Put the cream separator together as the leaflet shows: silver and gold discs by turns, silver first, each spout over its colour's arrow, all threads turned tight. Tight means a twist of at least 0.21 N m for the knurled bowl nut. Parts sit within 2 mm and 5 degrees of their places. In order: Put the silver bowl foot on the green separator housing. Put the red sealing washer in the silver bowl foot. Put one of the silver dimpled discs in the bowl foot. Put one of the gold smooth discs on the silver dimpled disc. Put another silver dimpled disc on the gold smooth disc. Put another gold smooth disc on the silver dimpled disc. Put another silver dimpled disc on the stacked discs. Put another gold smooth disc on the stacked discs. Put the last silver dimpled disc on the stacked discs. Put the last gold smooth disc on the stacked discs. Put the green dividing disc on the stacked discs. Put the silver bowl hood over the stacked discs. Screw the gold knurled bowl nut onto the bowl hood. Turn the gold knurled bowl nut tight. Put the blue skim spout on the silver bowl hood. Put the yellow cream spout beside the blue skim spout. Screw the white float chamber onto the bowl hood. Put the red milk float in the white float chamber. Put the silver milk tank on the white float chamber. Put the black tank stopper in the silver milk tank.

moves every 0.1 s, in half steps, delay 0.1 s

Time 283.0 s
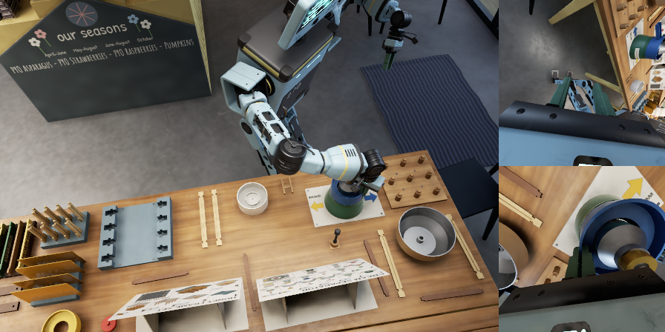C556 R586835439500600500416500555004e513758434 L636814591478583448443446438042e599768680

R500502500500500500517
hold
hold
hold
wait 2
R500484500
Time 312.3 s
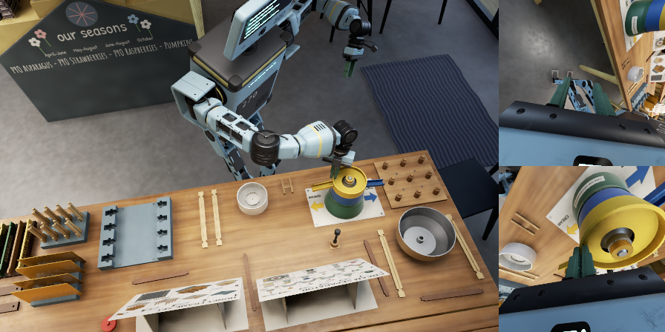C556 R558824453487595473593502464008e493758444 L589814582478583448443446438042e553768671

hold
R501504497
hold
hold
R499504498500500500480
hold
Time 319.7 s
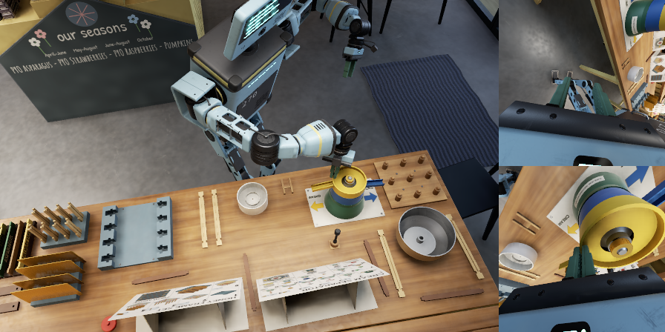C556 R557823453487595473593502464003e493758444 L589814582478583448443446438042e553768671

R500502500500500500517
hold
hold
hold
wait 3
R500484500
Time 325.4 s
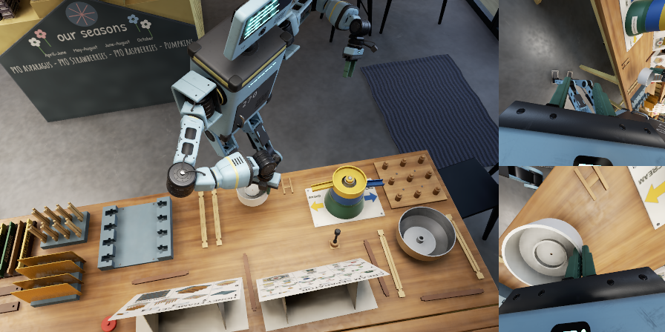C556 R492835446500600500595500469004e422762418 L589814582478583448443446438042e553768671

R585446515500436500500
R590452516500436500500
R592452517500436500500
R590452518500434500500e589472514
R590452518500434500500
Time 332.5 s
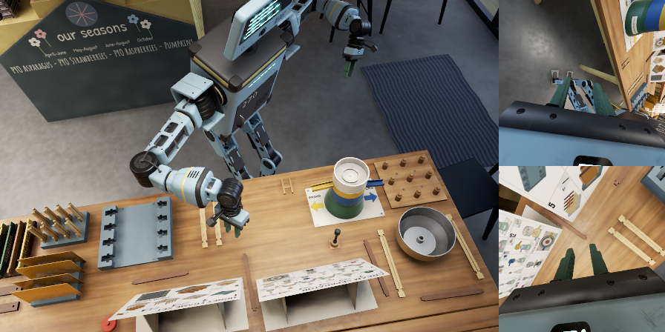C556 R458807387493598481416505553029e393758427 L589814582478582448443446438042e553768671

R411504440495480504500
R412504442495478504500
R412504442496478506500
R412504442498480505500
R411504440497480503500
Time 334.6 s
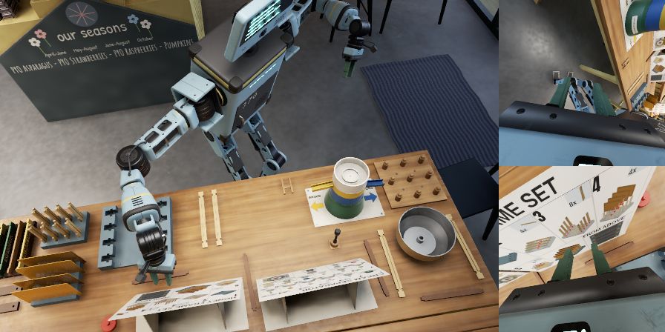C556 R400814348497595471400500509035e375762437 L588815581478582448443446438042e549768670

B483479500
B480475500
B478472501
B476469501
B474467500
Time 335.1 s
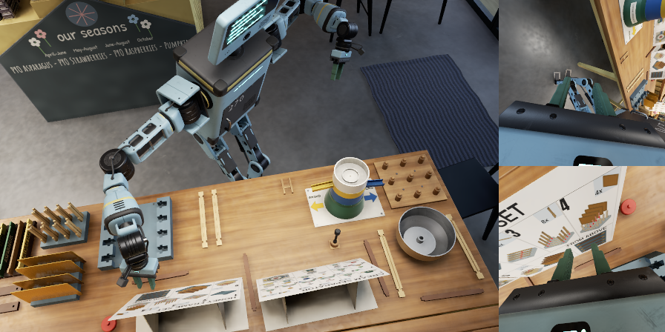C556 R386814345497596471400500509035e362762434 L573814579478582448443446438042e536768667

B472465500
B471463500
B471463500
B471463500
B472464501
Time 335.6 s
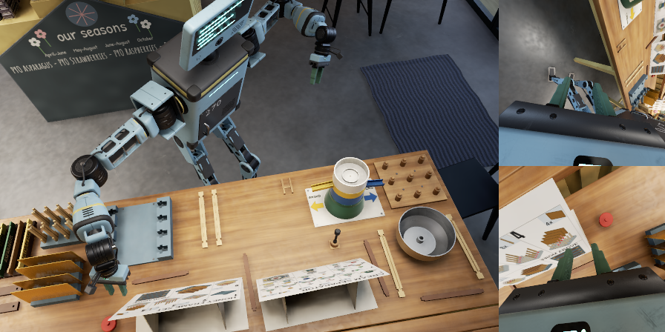C556 R359814339497596471400500509035e333762428 L546814573478583448443446438042e507768662

B474466501
B475468500
B477471500
B480474500
B483478500
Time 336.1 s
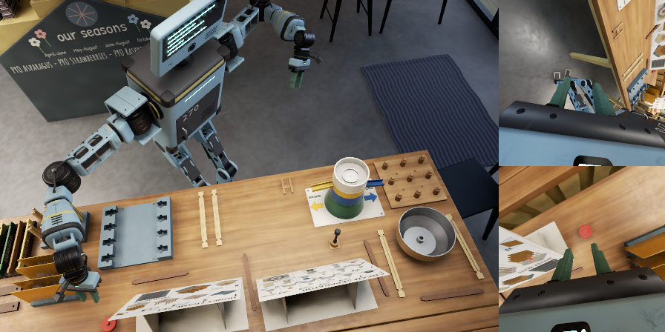C556 R337814335497596471400500509035e312762423 L524814569478583448443446438042e486768657

B486482500
B489487500
B493491500
hold
hold
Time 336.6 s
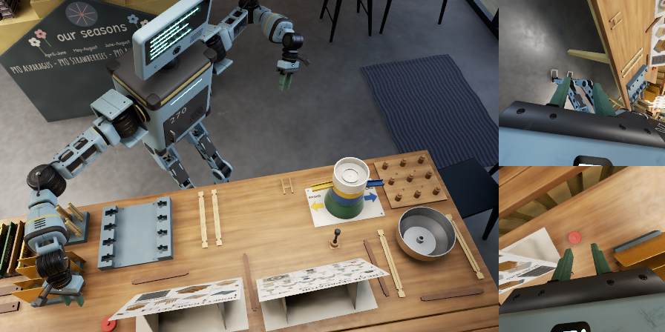C556 R328814333497596471400500509035e304762422 L514814567478583448443446438042e478768656

hold
hold
hold
hold
hold
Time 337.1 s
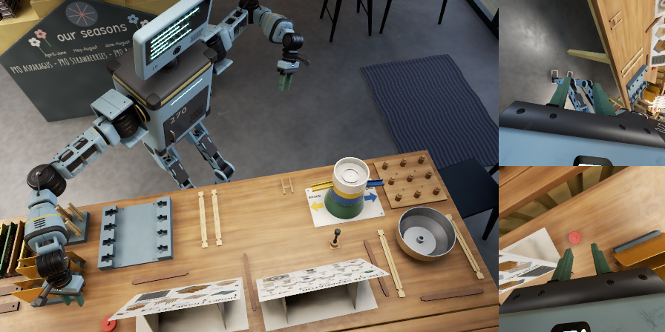C556 R328814333497596471400500509035e304762422 L515814567478583448443446438042e478768656

hold
R504512498
R507530495
R512552493
R518568490
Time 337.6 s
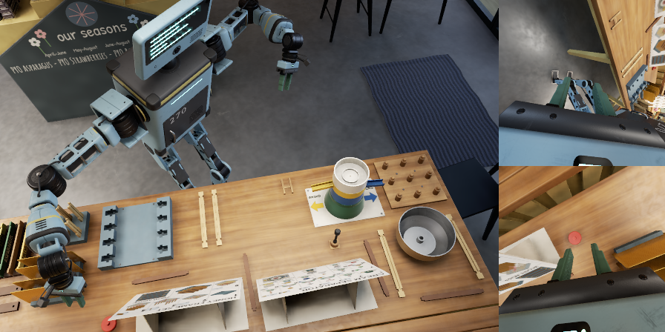C556 R329818332497596471400500509035e305762421 L515814567478583448443446438042e478768656

R520580487
R523588488
R523590488
R522590486500498500500
R519582488
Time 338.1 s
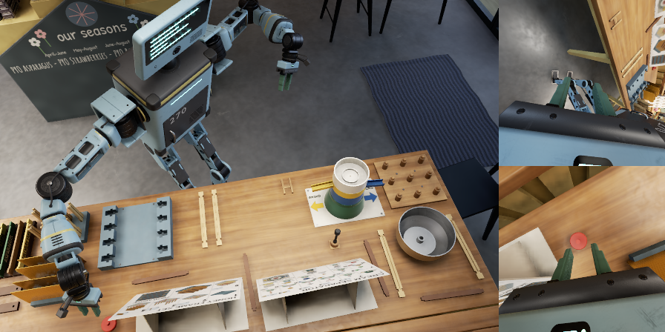C556 R335842329497596471400500509035e316766414 L515814567478583448443446438042e478768656

R514572492
R507554497
R504534498
R500514500
R500504500
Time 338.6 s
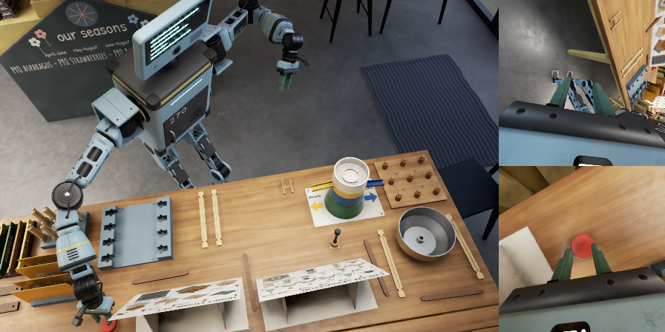C556 R338857327497596471400500509035e323770410 L515814567478583448443446438042e478768656

hold
hold
R499514498499500498500
R499528498
R501532497
R502526499
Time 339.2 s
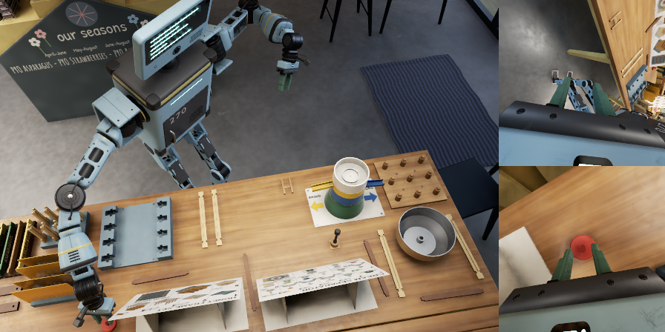C556 R338860327498596470400500509035e324772410 L515814567478582448443446438042e478768656

R500516500
hold
hold
R500500500500500500475
hold
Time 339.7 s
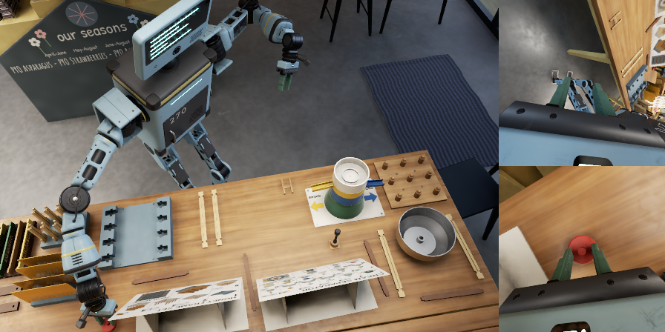C556 R338864327498596470400501509034e326774409 L515814567478583448443446438042e478768656

hold
hold
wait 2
R501482502
R503464507
R512448528500502500500
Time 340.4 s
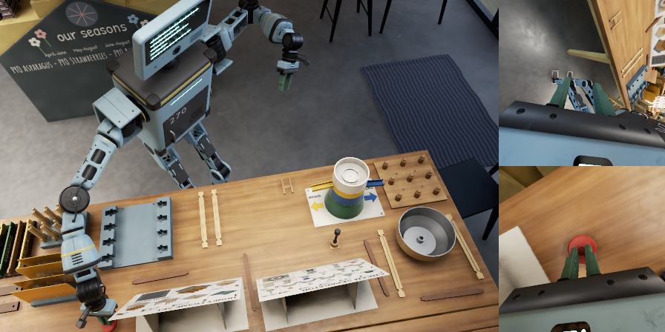C556 R338862327498595470400500509013e325773410 L515814567478583448444446438042e478768656

R523440549500506500500
R532440569499508498500
R536446583502508499500
R538448588502508499500
R541448589502510499500e451490538
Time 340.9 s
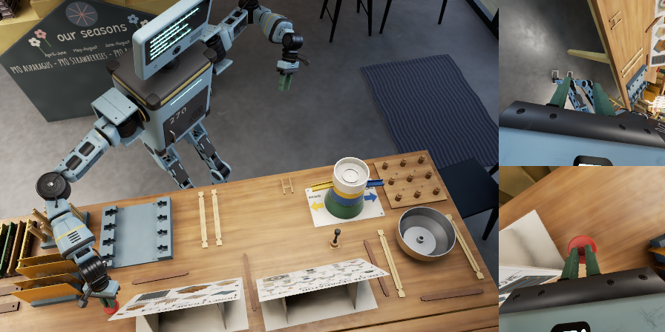C556 R344847341496595470401500514013e309764418 L515814567478582448443446438042e478768656

R541448589502510499500e459496535
R541448589502510499500e464498533
R540448587502510499500e474496526
R543452588503510501500e482496519
R548450586503508501500e494500507
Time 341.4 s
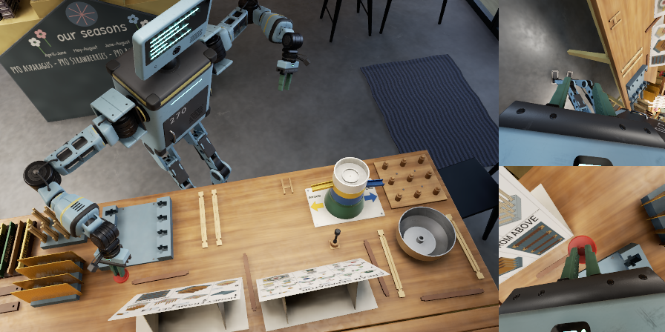C556 R355831368494595470403501523013e297762428 L515814567478582448443446438042e478768656

R553448582502510499500
R556448578502510499500
R561448576503510501500
R566448572503510501500
R571450568503508501500
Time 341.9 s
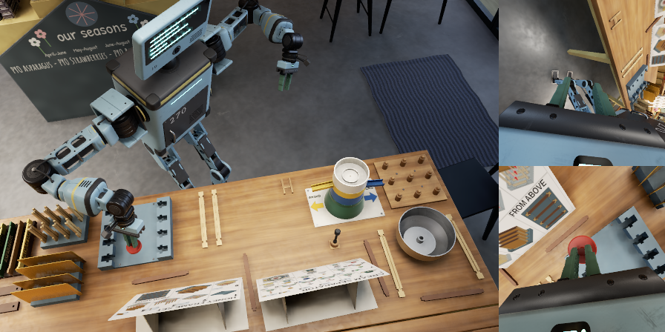C556 R369817389491595471405501532013e301762424 L515814567478583448443446438042e478768656

R573450564503508501500
R575448563502510499500
R577448563502510499500
R576450561503508501500e596478445
R576450561503508501500e601470452
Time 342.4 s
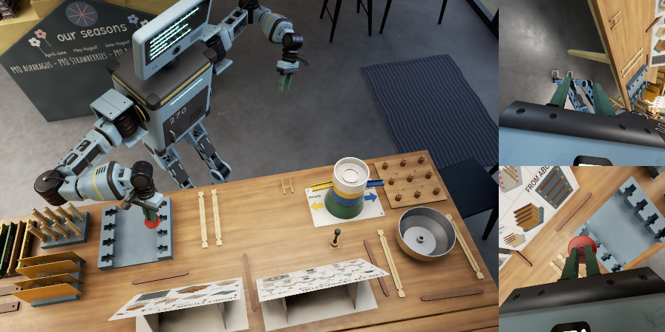C556 R389802407489595472408501540013e322758410 L515814567478583448443446438042e478768656

R576448559500510500500e607466460
R573452558502510499500e605460472
R567460554503508501500e595448483
R546484537500506500500e563452495
R524508520e526470500
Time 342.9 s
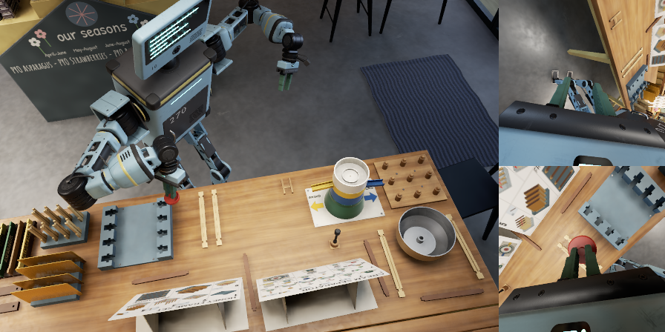C556 R406791422486595474412500547013e345749404 L515814567478583448443446438042e478768656

R508514508e510486502
Re500498500
hold
hold
hold
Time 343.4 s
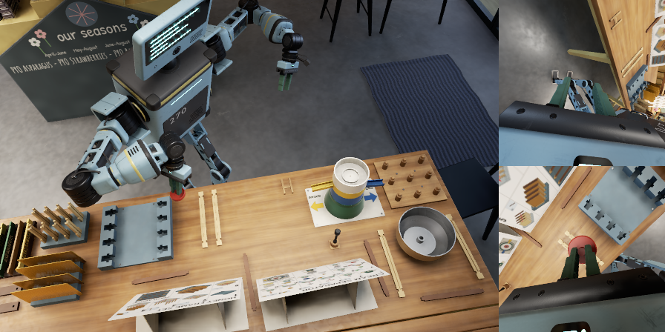C556 R410792424486595474412500548013e349745404 L515814567478583448443446438042e478768656

hold
B501501500
B502502500
B504505500
B507508500
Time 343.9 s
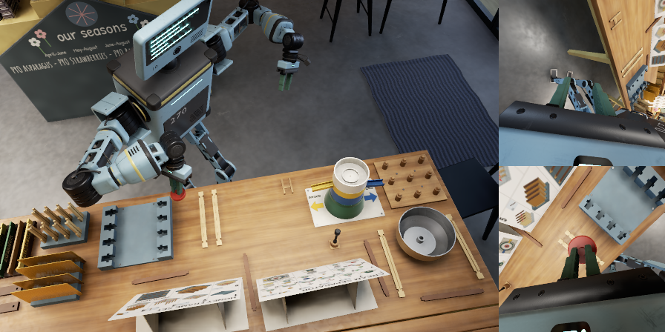C556 R410792424486595474412500548013e349745404 L515814567478583448443446438042e478768656

B510511500
B512513500
B514516501
B516519501
B519521500
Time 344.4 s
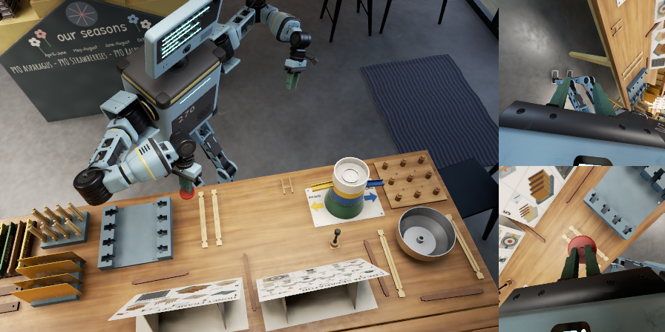C556 R420792426486595474412500548013e357745405 L525814568478583448444446438042e486768657

B521523500
B523526501
B525528501
B526530500
B528531500
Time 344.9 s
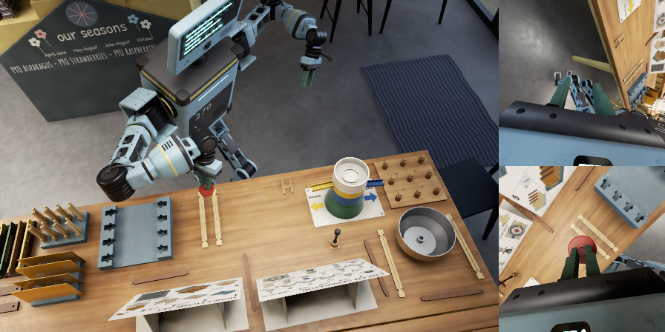C556 R438792428486595474412500547013e375745408 L543814571478583448444446438042e504768660

B529533501
B530535501
B532536501
B533537501
B534538501
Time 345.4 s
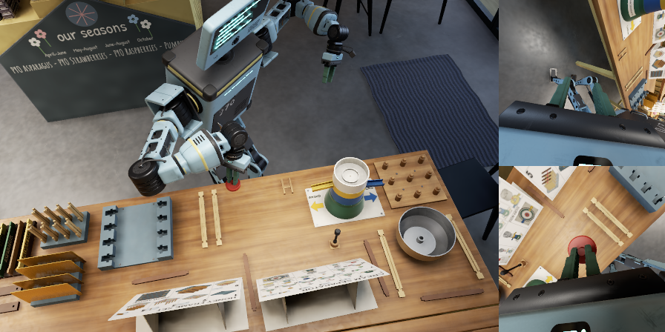C556 R466792433486595473412500547013e406745412 L571814576479583448444446437042e533768664

B534538500
B535539500
B535540501
B535540501
B535539501
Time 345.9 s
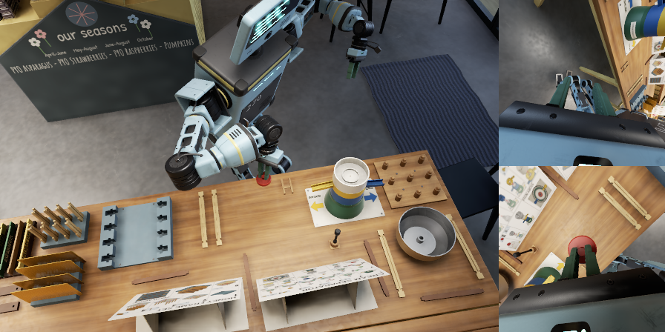C556 R492792436486595473412500547013e428745415 L596814580479583448444446437042e555768668

B535539501
B534539501
B533538500
B533537500
B532536501
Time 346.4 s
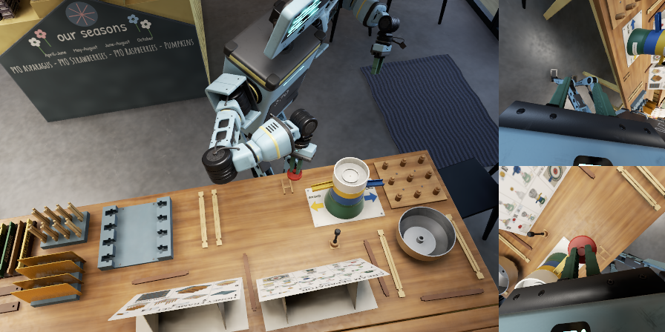C556 R521792441486595473412500547013e457745420 L624814585479582448444446437042e583768672

B531535501
B530534501
B529532501
B527530501
B525528500
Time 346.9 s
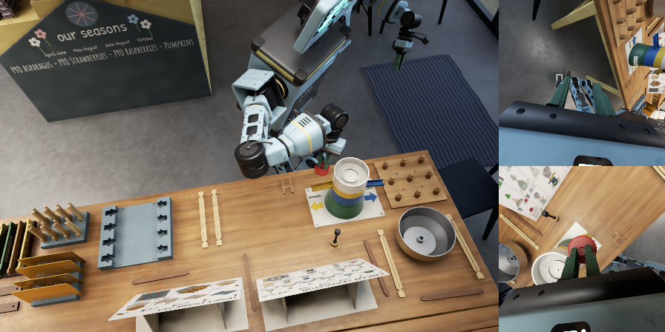C556 R548792445486595473411500546013e487745424 L651814589479582448444446437042e612768677

B523526500
B521524500
B519522501
B517520501
B515517500
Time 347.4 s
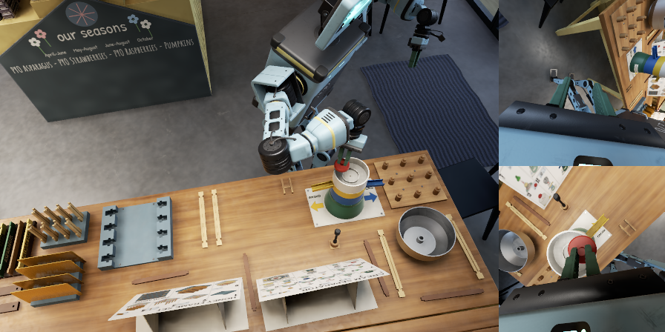C556 R563792447486595473411500546013e501745426 L666814592479582448445446437042e626768680

B513514500
B510511500
B508508500
B505506500
B503503500
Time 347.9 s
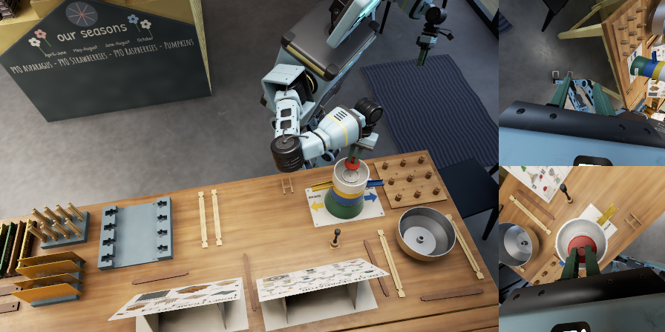C556 R572792449486595473411500546013e511745428 L675814593479582448445446437042e636768681

hold
hold
hold
hold
hold
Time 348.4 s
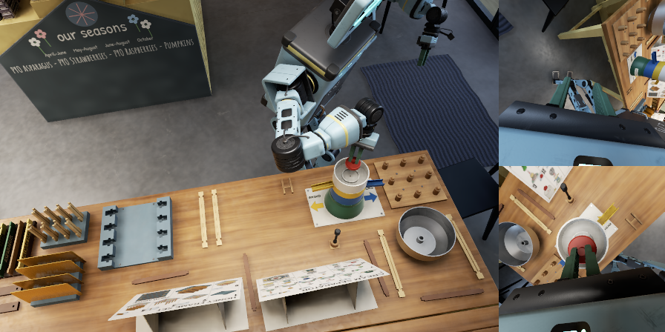C556 R572792449487595473411500546013e512745428 L675814593479583448444446437042e637768681

R501512497
R499524494
R499538492
R499546494
R500542496
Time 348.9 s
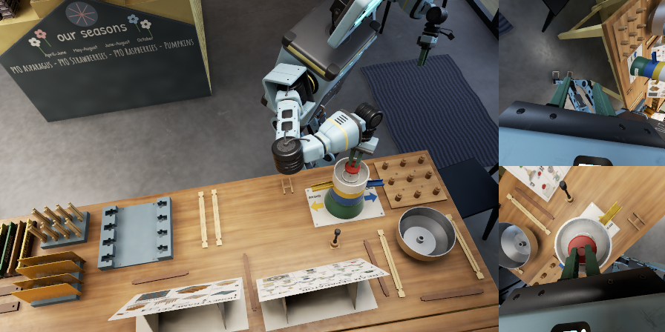C556 R572798447486595473411500546013e511748427 L675814593479583448444446437042e637768681

R502528499
R500514500
hold
hold
hold
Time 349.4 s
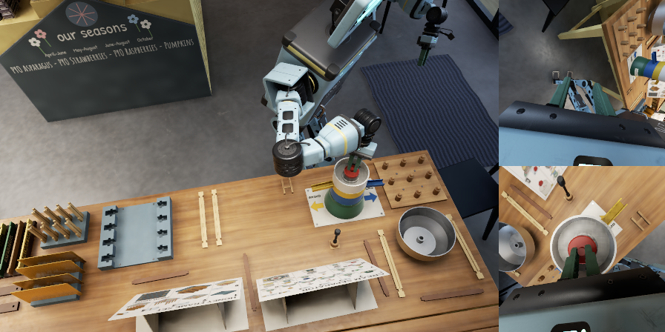C556 R572804447486595473411500546013e511751427 L675814593479583448444446437042e637768681

R501510502501500502500
R501520502
R501522502
R500518500
R500518500
R500516500
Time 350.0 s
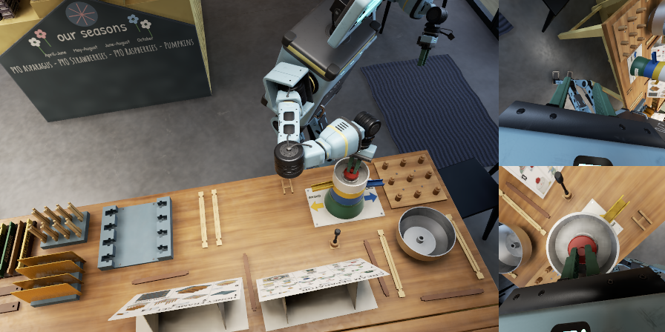C556 R573808447486595474411499546013e512753426 L675814593479583448444446437042e637768681

hold
hold
hold
R500498500
R499496498
hold
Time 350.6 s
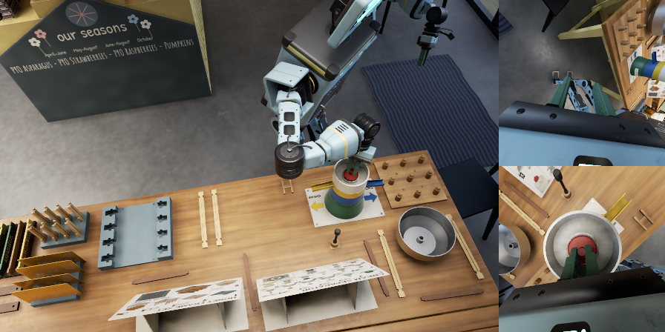C556 R573810447486595474411500546013e512753426 L675814593479583448444446437042e637768681

hold
R500502500
R500504500
R500504500
hold
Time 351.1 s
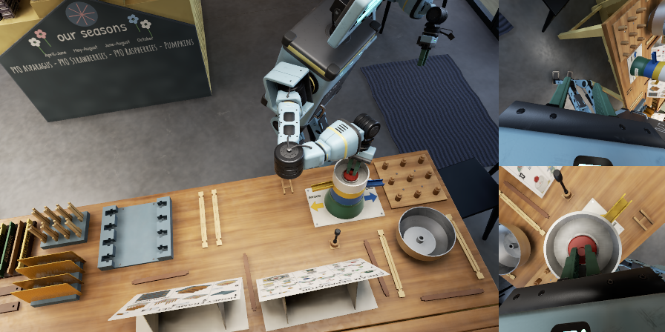C556 R573810447486595474411500546013e512753426 L675814593479583448444446437042e637768681

hold
R500500500501500502517
hold
hold
hold
R500496500 L500500500500504500500
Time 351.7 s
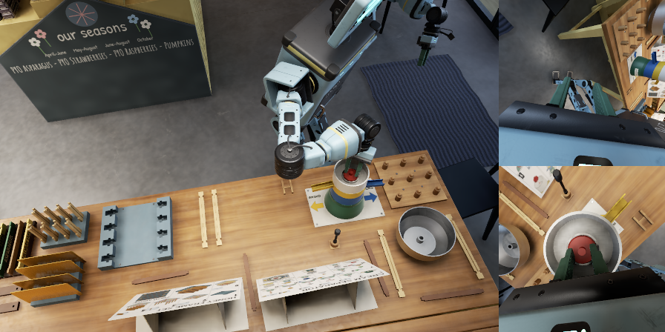C556 R573810447485595474411499546030e512754426 L675814593479583448444446437042e637768681

R500482500 L498498501498522496500
R502464499e499478503 L496496502497540493500
R508440492 L496500502495540493500
R517430479501496497500 L497504503496530495500
R540462457507490495500 L499504503499516498500
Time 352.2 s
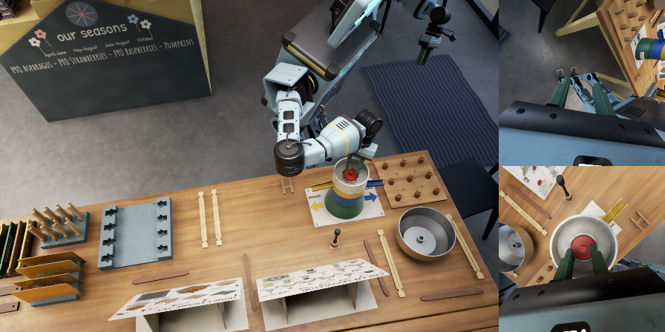C556 R573802446485595474411499546030e512750427 L675814593471582451430447453042e641767679

R559506435510482493500
R568532425512480493500
R570540424511480491500e524514496
R570542424511480491500
R570542424511480491497
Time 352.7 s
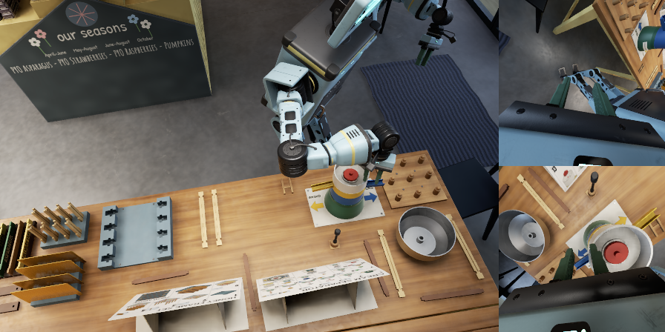C556 R588802431494598482406500533030e516751426 L674814593468583453426448458042e642767678

R570542424511480491497
R570544424511482491500
R570544424511482491500
R567546428509482492500
R554560444508484492500
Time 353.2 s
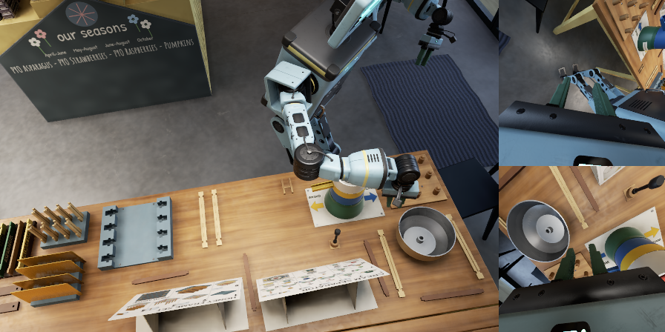C556 R609814409505600495401505515027e533759427 L674814593468583453426448458042e642767679

R535576461504488494500
R517584479e525534507
R506584493e516532506
R500568500500500500500e509528505
R499546503 L500500500
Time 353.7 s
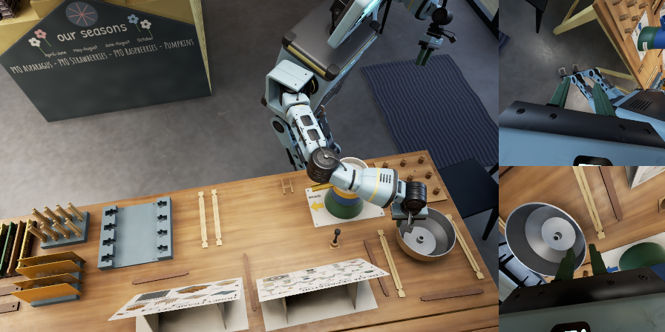C556 R616832401508600499401508508027e540766428 L674814593468582453426448458042e642767679

R501524502
R500508500
hold
hold
R501512502
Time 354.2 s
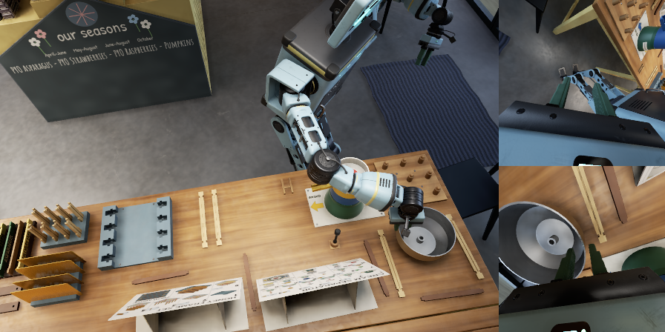C556 R616839402508600499401508508027e541769429 L674814593468582453426448458042e642767679

R501524502
R501532502499500498500
R501536502
R498538501
R500536500
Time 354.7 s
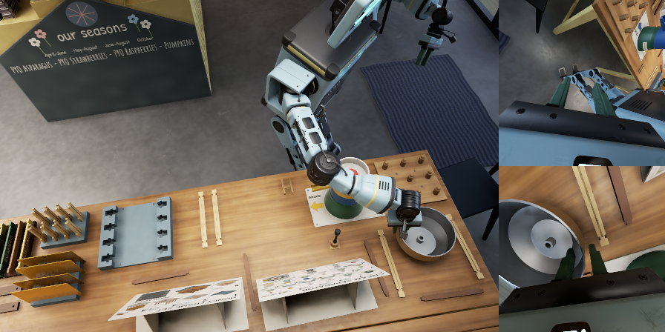C556 R617847402509600499401509508027e542773429 L674814593468582453426448458042e642767679

R501530502
R501522502
R500514500
hold
hold
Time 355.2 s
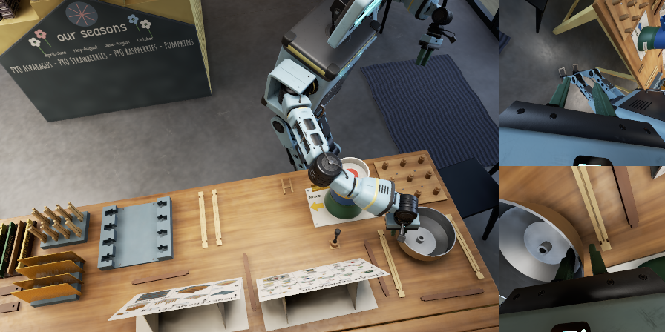C556 R617852402509600499401509508027e543776430 L674814593468582453426448458042e642767679

R500498500500500500473
hold
hold
hold
hold
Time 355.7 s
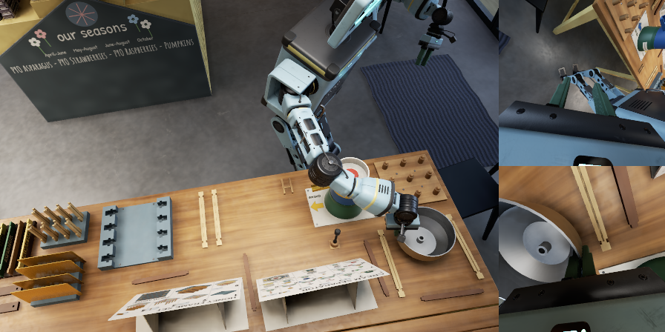C556 R617852402508600499401509508004e543776430 L674814593468582453426448458042e642767679

hold
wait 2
R500484500
R498464501
R491438504501494497500
R481420511501490497500
